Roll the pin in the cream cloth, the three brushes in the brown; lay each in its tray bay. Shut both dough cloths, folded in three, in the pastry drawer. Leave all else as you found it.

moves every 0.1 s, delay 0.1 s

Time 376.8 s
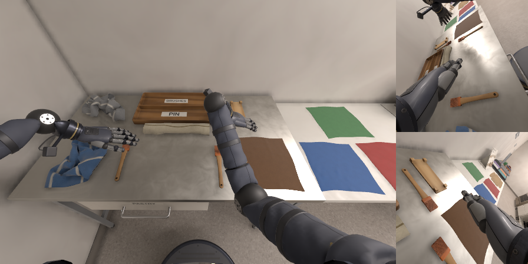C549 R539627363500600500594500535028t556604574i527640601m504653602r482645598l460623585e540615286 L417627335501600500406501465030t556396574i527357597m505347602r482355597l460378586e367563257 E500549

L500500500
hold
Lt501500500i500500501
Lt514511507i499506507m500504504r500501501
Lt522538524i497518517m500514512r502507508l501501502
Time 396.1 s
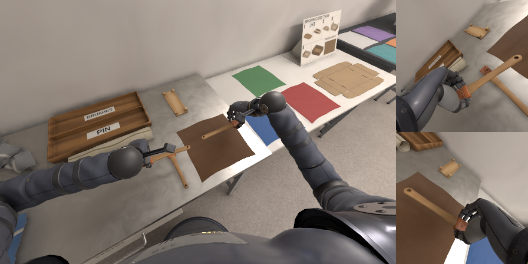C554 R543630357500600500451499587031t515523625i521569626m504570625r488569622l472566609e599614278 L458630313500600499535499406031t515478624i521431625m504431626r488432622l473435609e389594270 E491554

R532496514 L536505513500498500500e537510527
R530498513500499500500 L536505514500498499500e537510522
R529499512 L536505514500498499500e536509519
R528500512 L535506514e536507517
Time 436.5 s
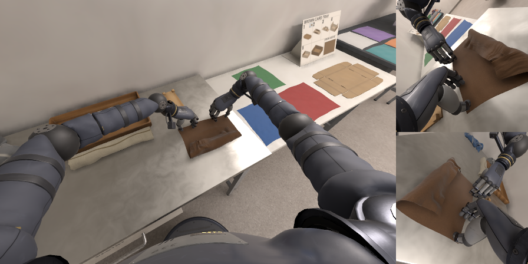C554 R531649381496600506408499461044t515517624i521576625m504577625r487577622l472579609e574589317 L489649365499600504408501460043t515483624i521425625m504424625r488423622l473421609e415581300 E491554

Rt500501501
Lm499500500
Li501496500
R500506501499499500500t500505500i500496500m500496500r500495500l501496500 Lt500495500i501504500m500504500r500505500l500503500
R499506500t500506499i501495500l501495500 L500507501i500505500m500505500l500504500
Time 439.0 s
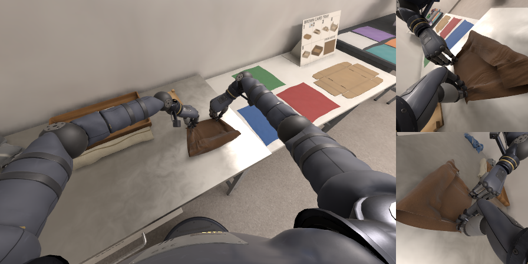C554 R527649379496600506408499460000t515538625i522552626m504552627r487547622l473549609e573591317 L494649367498600503408500460000t515459625i521445626m504451626r487453622l473451610e420581302 E491554

Rt503527489i497485494m501493496 L499506501t504468484i499517493m501509495
R501505500t504534484i497481492m501490495 Lt504474486
L499506500t504475487
Lt504478488
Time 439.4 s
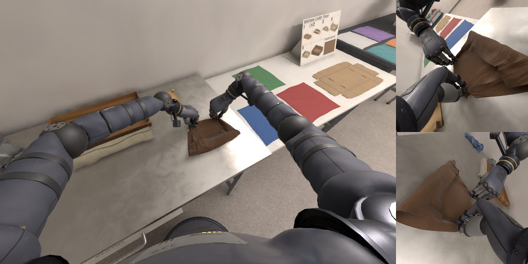C554 R527649379496600506408499460000t514539625i521551626m504551626r487547622l472549610e573591316 L494649367499600503408500460000t515449622i524448625m504454624r487453622l473451610e420581301 E491554

R501505500 Li496514494
hold
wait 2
R501503498500500500500 L499505499501500501500
R502501497501500500500 L500502497502500502500
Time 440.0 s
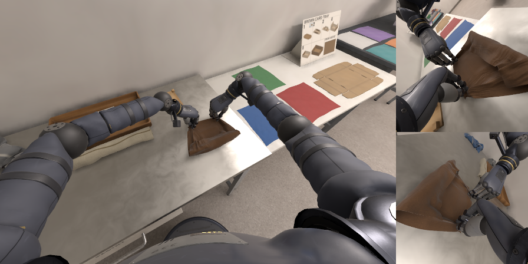C554 R527649379496600506408499460000t515539625i522551626m504551626r487547622l472549610e573591316 L494649367499600503408500460000t515448622i524448625m504454624r487453622l473451610e420581301 E491554

R503498496502500501500 L500499495502500503500
R503494496502500502500 L501496495503500503500
R503492495503500502500 L502492495504500502500
R503491494503501501500 L502491494504500502500t504482490
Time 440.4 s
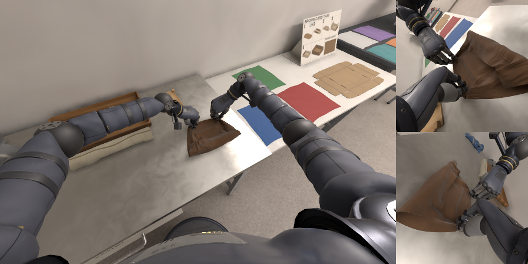C554 R527647377495599509409499460000t515539625i522551626m504551626r487547622l472549610e578593313 L494648365495600507408499460000t515445620i524448625m504455624r487453622l473451610e418579301 E491554

R502491494503501501500 L502491494504500502500
R502492495502500502500 L503492494504500502500
R502494496502499502500 L502494496503500502500
R502496497 L501495498502500502500
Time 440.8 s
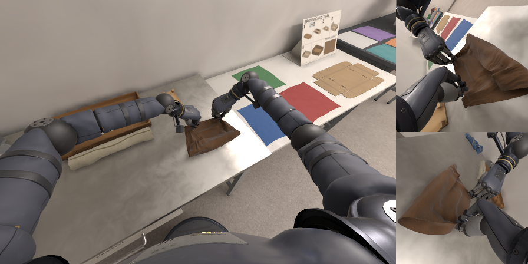C554 R528644375493599513408499460000t515539625i522551626m504550626r487547622l472549610e584594310 L495644362492599513408498460000t515445620i524448625m504455624r487453622l473451610e415576301 E491554

R500498498 Lt502499499i497505498m501498500r500496500l500496500
L500500499
Lt502498499m501499500
Lt501495497i498508497m500500499
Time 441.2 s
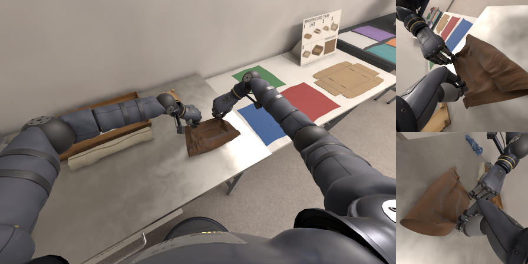C554 R529642374492599514409498460000t515539625i522551626m504550626r487547622l472549610e585595309 L495643362491598515409497460000t515446620i523447626m504453624r488450622l473448609e415575301 E491554

Lt500502500i499504499m499499501
R500500500501501500500 Lt499508501i499501500m499497501
Li500501501m499497502
R500500500500500500500 Lt499514502i500496501m499492502r500495500l499495500
L499500500499501499500t498525504i501485503m499480505r500486501l498485501
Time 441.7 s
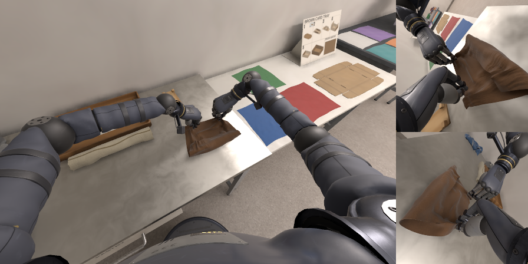C554 R529642374492599515408499460000t515539625i522551626m504550626r487547622l472549610e586595309 L495643362491598515408497460000t515448619i523446626m504454623r487449622l473447610e415575301 E491554

R500500500 L499500501498501498500t498534503i501479502m499474503r500475501l499482500
L499500501497501498500t499526501i500483500m500479501r500481500l501483500
L499500501497501498500t500514500i498493498m501488499r500490499l501490499
L499501501497501498500i498496498m501494499r500497499l501493499
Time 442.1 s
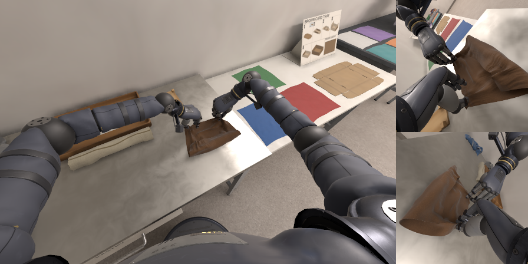C554 R529642374492599515408499460000t515539625i522551626m504550626r487547622l472549610e586595309 L495643362493599512408498461034t513478623i524428630m503430626r487427623l472429610e415576301 E491554

L499501501496500498500t501501501i499495499
L499500501496500498500i499499499
L499500501497501498500t501499501
L499501501497501498500i499501499
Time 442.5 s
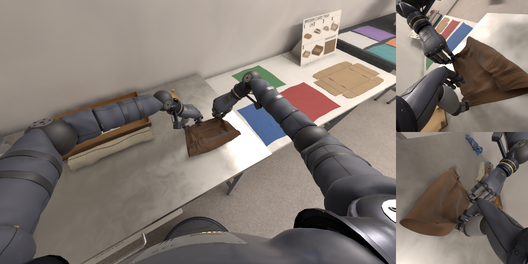C554 R529642374492599515408499460000t515539625i522551626m504550626r487547622l472549610e586595309 L494643362496600507408499462044t514483623i522423627m504424626r487424622l472422609e415577301 E491554

L499501501497501498500t501499501i499501499
L499500501497501498500
L499500500497501498500
hold
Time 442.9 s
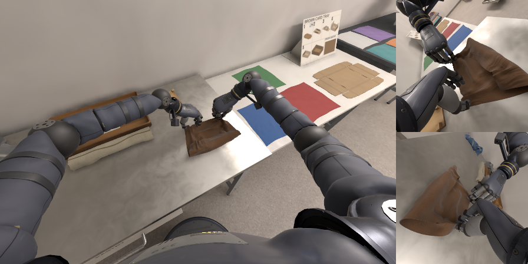C554 R529642374492599515408499460000t515539625i522551626m504550626r487547622l472549610e586595309 L494644362500600502407500463042t515482624i521425626m504424626r487424622l472422609e416578301 E491554

L500500500
hold
hold
L500502500
L500503501
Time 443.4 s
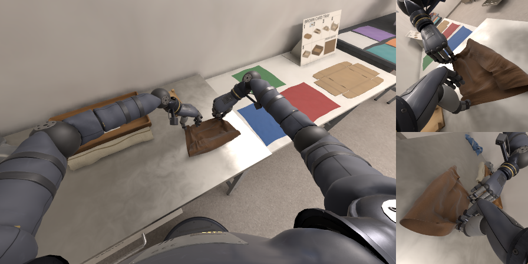C554 R529642374492599515408499460000t515539625i522551626m504550626r487547622l472549610e586595309 L494644362500600501407501464042t515482625i521425626m504424626r487424622l472422609e416579300 E491554

L500505501499500500500
L500506500
L500507500
L499506500
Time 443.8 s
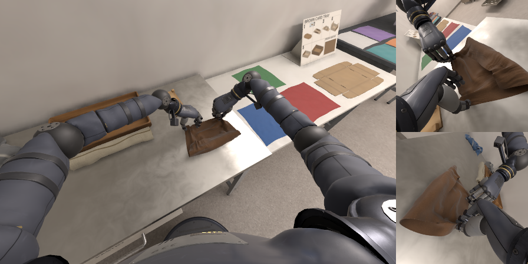C554 R529642374492599515408499460000t515539625i522551626m504550626r487547622l472549610e585595309 L494646363500600500407500464042t515482625i521425626m504424626r487424622l472422609e417580300 E491554

L499504500e500498501
L500503500
L500502501500500501500
L500501500
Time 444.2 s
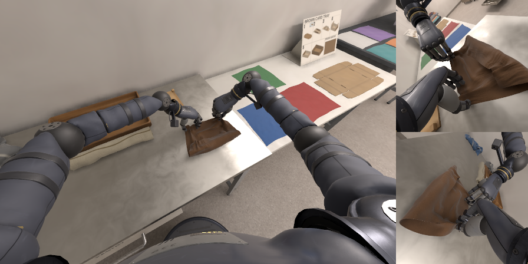C554 R529642374492599515408499460000t515539625i522551626m504550626r487547622l472549610e586595309 L494648363500600500407500464042t515482625i521425626m504424626r487424622l472422609e418580301 E491554

hold
hold
hold
L500502499
L500503500
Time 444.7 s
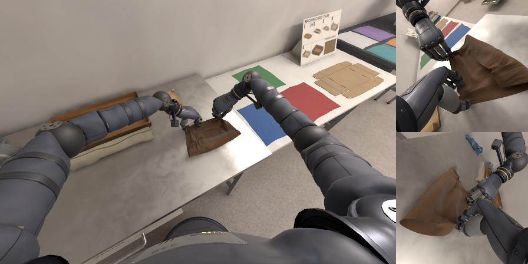C554 R529642374492599515408499460000t515539625i522551626m504550626r487547622l472549610e586595309 L494648363500600500407500464042t515482625i521425626m504424626r487424622l472422609e418580301 E491554

L500504500
L500504500
hold
L499505499i500499500
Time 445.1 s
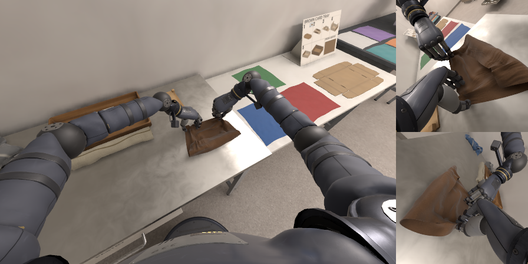C554 R529642374492599515408499460000t515539625i522551626m504550626r487547622l472549610e586595310 L494649363500600500407500464042t515482625i521426626m504425625r487424622l472422609e419581301 E491554

Lm501500500
hold
hold
Li500499500
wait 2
Lm499500500
Li501498500
hold
L500505500t501500500
Li500499500m500499501
hold
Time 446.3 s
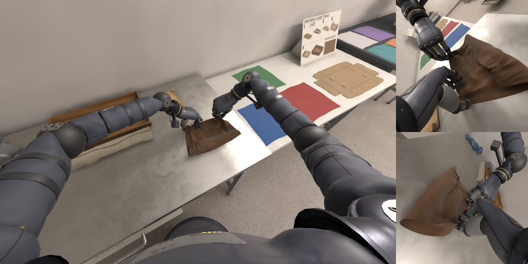C554 R529642374492599515408499460000t515539625i522551626m504550626r487547622l472549610e586595310 L494649363500600500407500464042t515482624i522424625m504425625r487424622l472422609e419581301 E491554

Lt501495500i500503500m500503500r500505500l500505500
Lt500495500i500504500m500505500r500506500l500506500
L500505500t500495500i500504500r500506500
L501505500t500495500i500504500m500504500r500506500l500505500
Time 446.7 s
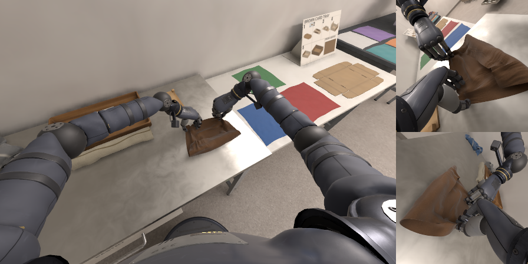C554 R529642374492599515408499460000t515539625i522551626m504550626r487547622l472549610e586595310 L494649363500600500407500464037t515480624i521427625m504429625r487429622l472427609e419581301 E491554

L502505500t500495500i500504500m500505500r500506500l500505500
L502505500i500504500r500506500l500505500
L501505501t501495500i500504500m500505500r500506500l500505500
L501505501t501494500i500504500m500505500r500506500l500505500
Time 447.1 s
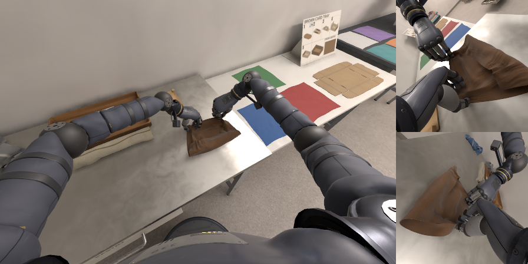C554 R529642374492599515408499460000t515539625i522551626m504550626r487547622l472549610e586595310 L495649364500600500407500464030t514477625i521432625m504433625r487436622l472433609e420581301 E491554

L501505500t501494500i500504500m500505500r500506500l500505500
L501505500t500494500i500504500m500505500r500506499l500505500
L502505500t500493499i500504500m500505500r500506499l500505500
L502506500i500504500m500505500r500506500l500505500
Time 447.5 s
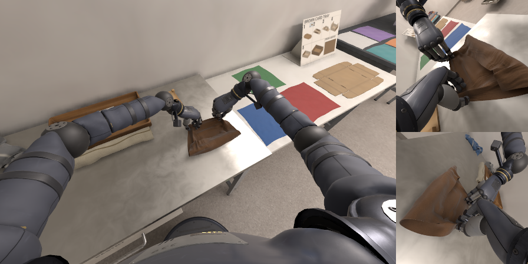C554 R529642374492599515408499460000t515539625i522551626m504550626r487547622l472549610e586595310 L496649364499600500407499464020t514473625i521436625m504439625r487444622l472439609e421581302 E491554

Lt501494500i500504500m500505500r500505500l501505500
L501506500t501496500i500504500m500505500r500505500l501505500
L501506500t501496500i500504500m500505500r500505500l500505500
L501506500t500494500i500504500m500505500l500505500
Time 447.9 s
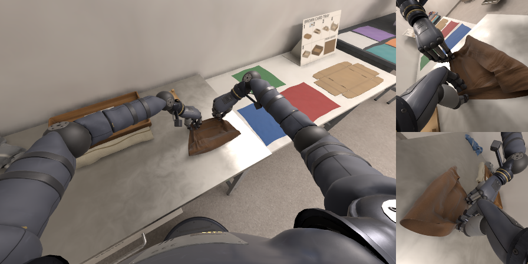C554 R529642374492599515408499460000t515539625i522551626m504550626r487547622l472549610e586595310 L497649364500600500407500464009t515468625i521441625m504445625r487450622l473445609e421581302 E491554

L501506500t500494500i500504500m500505500l500505500
L500506500t500494500i500504500m500505500
Lt500493499i500505500m500506499
Lt501492499i500505500m500501499
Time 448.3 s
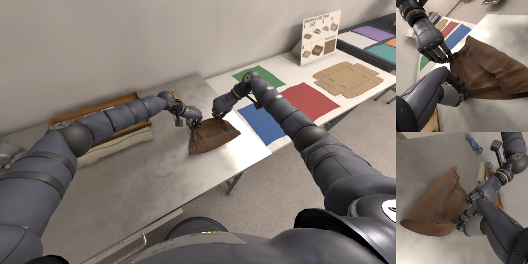C554 R529642374492599515408499460000t515539625i522551626m504551626r487547622l472549610e586595310 L498649365500600500407500464001t514464625i521446625m503449626r487453622l472451609e422581302 E491554

L498506500t501495499i500506499
Lt501497499i499506498
L499505500t502486495i499507497m501506498
Lt503475490i498512495m501509497
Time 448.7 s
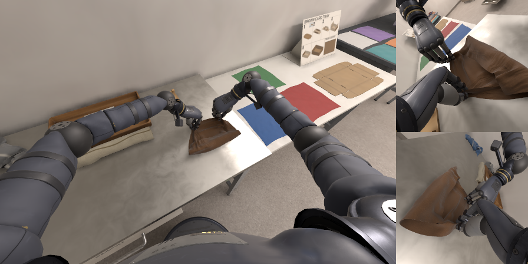C554 R529642374492599515408499460000t515539625i522551626m504550626r487547622l472549610e586595310 L497649365500600500407500464000t514463625i522449626m503448626r487453622l472451609e422581302 E491554

Lt505466484i498516492m501511495
hold
Lt504468485i498518492
hold
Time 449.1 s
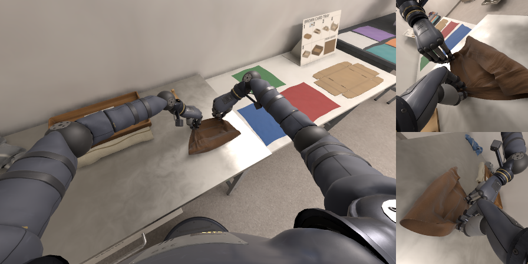C554 R529642374492599515408499460000t515539625i522551626m504551626r487547622l472549610e586595310 L498648364500600500407500464000t514460624i521446626m502449626r487453622l472451609e422581302 E491554

hold
Li496518492
L498505499500499501500
L498503498501499501500
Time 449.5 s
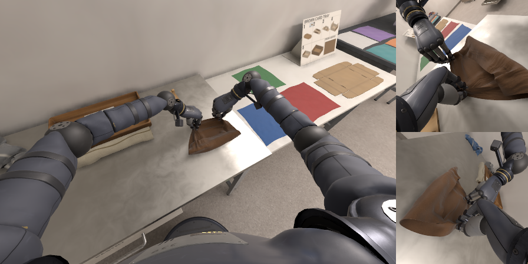C554 R529642374492599515408499460000t515539625i522551626m504551626r487547622l472549610e586595310 L498648364500600500407500464000t514458624i523447626m502449626r487453622l472451609e422581302 E491554

L498500497502499502500
L499497495504499502500m503511495
L500494494505499502500
L501491494505498503500
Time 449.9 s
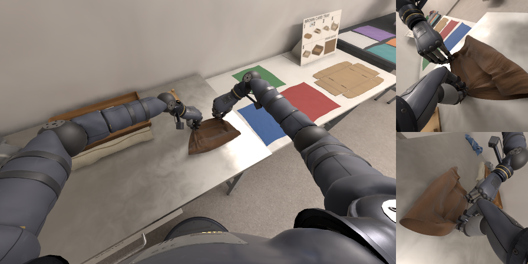C554 R529642374492599515408498460000t515539625i522551626m504550626r487547622l472549610e586595309 L497648363497600505407499462000t514456624i523447626m502449626r487453622l472451609e420579301 E491554

L502490494505498503500i496519492
L502492494505499503500m503511494
L501493495504499502500
L500494496503499501500t505472486
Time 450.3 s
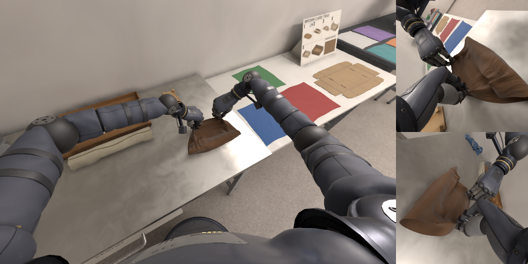C554 R529642374492599515408499460000t515539625i522551626m504550626r487547622l472549610e586595309 L498644361493599512408498460000t514457624i523447626m502450626r487453622l472451609e416576302 E491554

L500496497502500501500
hold
hold
hold
R501497498501500501500 L501497498501499500500e499495501
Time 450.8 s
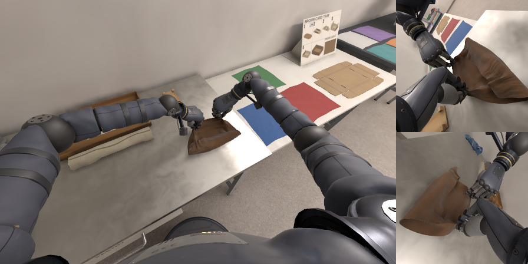C554 R529642374492599515408499460000t515539625i522551626m504550626r487547622l472549610e586595309 L498642360492599515408498460000t514457624i523447626m502450626r487453622l472451609e415574302 E491554

R502494495503500501500 L502494496503499501500
R503491492505499502500 L503491493505499502500
R504490489505499503500 L504490490505499503500
R505489489506499503500 L505489489506499503500
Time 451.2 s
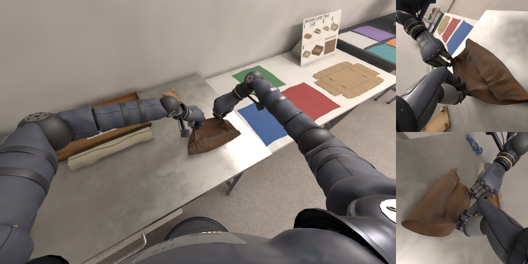C554 R529640372490598519409499460000t515539625i522551626m504550626r487547622l472549610e589596307 L499640358490598519409499459000t514457624i523447626m502450626r487453622l472451609e414572302 E491554

R505490489506499503500 L505490489506499503500
R504492488506499503500 L505492489506499503500
R504493488506499503500 L505493489506500503500
R505495487506499503500 L505495488505500503500
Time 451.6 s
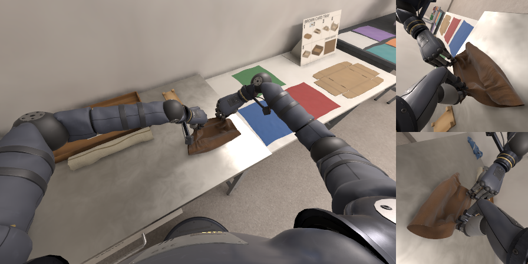C554 R531636368485595528409498458000t515540625i522551626m504550626r487547622l472549610e597597301 L500636354485595527410498457000t514457624i523447626m502450626r487453622l472451609e413572301 E491554

R506496487506499503500 L505496487506499503500
R505497487506499503500 L506497486507499503500
R505497486506500504500 L506497486506500503500
R506498485506500504500 L506498486506500504500e505502502
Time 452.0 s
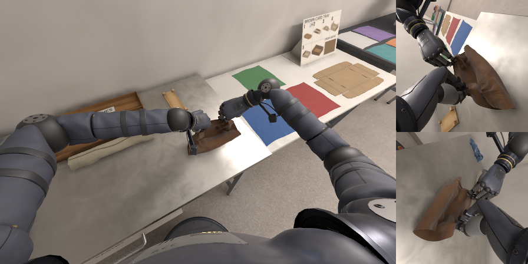C554 R533634363481591536410498457000t515540625i522552626m504550626r487547622l472549610e605598293 L503634349481591536410498456000t514457624i523447626m502450626r487453622l472451609e414574301 E491554

R507499485507500504500 L506498485507500504500e507503502
R506500486507500504500 L506498485507500504500e507505501
R506500486507500503500 L506500485507500504500e508506501
R506501486506500503500t504533484 L506502486507500504500
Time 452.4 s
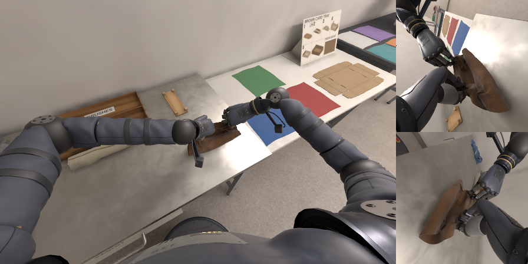C554 R536633356475586546410497457000t515540625i522552626m504550626r487547622l472549610e612599284 L505632343476586545410498456000t514457624i523447626m502450626r487453622l472451609e416575302 E491554

R505502486507499504500 L506503486507500504500
R505505487507499504500 L506505487507500504500
R506507487507500504500 L506507487507500504500
R506509487508500504500 L505509487507500504500
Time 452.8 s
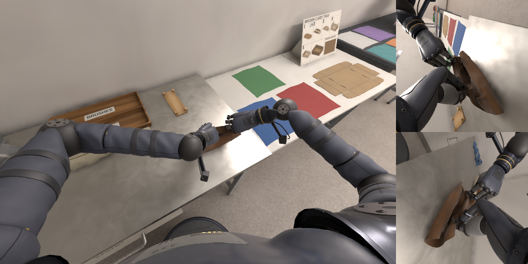C554 R538633351471579554410497456000t515540625i522552626m504550626r487547622l472549610e618598274 L508634337471579554410497456000t514457624i523447626m502450626r487453622l472451609e420579302 E491554

R505510488507500504500e511497478 L505509487507500504500
R504510489506500503500e508498482 L504510488506500504500
R505510490504500502500 L505510490505500503500
R504511490503500502500 L504511491503500502500
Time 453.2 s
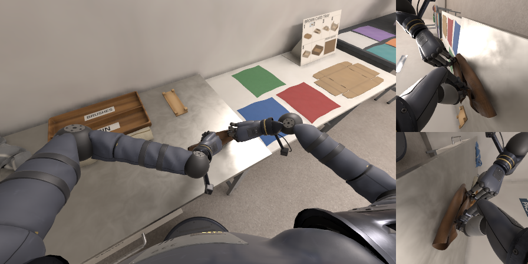C554 R540637346467571562410497456000t515540625i522552626m504550626r487547622l472549610e622598265 L510637332466571562411496455000t514456624i523447626m502450626r487453622l472451609e426584301 E491554

R503511491503500502500 L503511491503500501500
R502509493 L502510493
R502507495501500501500 L502508495501500501500e505503500
R501504498
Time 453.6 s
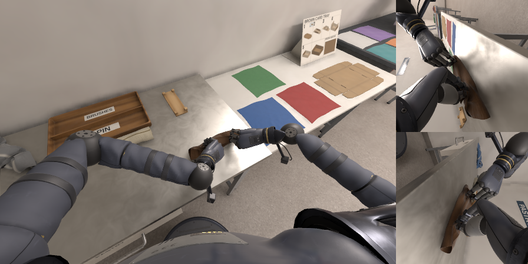C554 R542641342465567565410496456000t515540625i522552626m504550626r487547622l472549610e623598260 L511641328465568565411497455000t514456624i523447626m502450626r487453622l472451609e429588300 E491554

hold
hold
hold
hold
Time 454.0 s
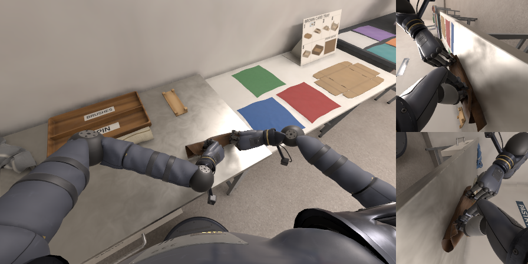C554 R542642341464567565411496456000t515540625i522552626m504550626r487547622l472549610e623599258 L511642328464567565411496455000t514456624i523447626m502450626r487453622l472451609e430588300 E491554

hold
hold
hold
R500501499 L500501499
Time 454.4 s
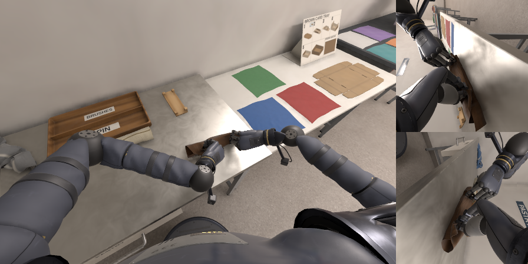C554 R542642342464567565411496456000t515540625i522552626m504550626r487547622l472549610e623599258 L511642328465567565411496455000t514456624i523447626m502450626r487453622l472451609e430588300 E491554

R500502498 L500502498
R501503498 L501503496
R501503498 L502504495
R501504497 L502504495
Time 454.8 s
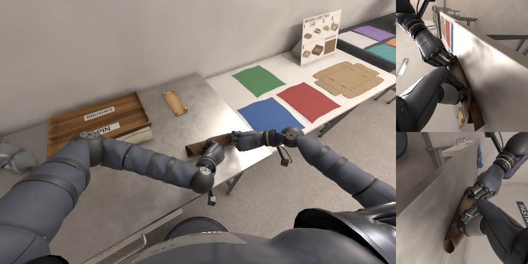C554 R543643341464567565411496456000t515540625i522552626m504550626r487547622l472549610e623599258 L512643327465567565411496455000t514456624i523447626m502450626r487453622l472451609e430589300 E491554

R502504497501500499500 L502504496
R501503498 L501503497
R501502499 L501502497
R500501499
